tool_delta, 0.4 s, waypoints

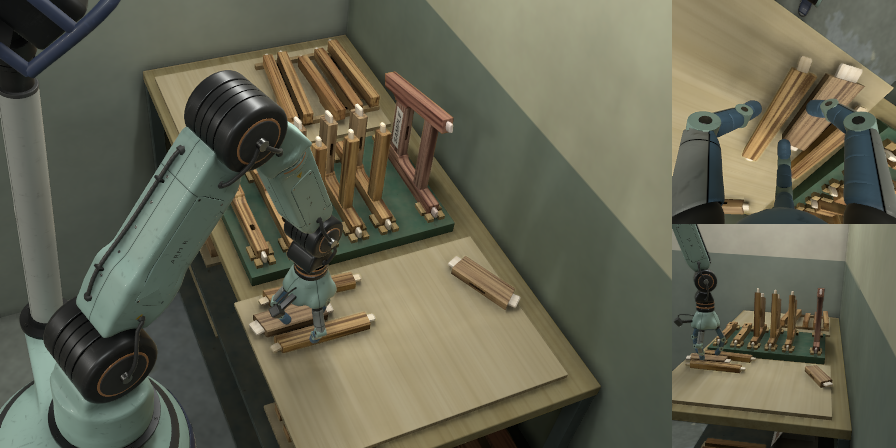R 31 1245 943, 0 100 0, -37 0 93, 58, tips 0 -37 147, 33 18 147, -32 19 147. Base. Camera 1315, 5 72 69, 100 -7 0

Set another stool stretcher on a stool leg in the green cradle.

R489499528500500500499t500501500i500500500m500500500 B500500500
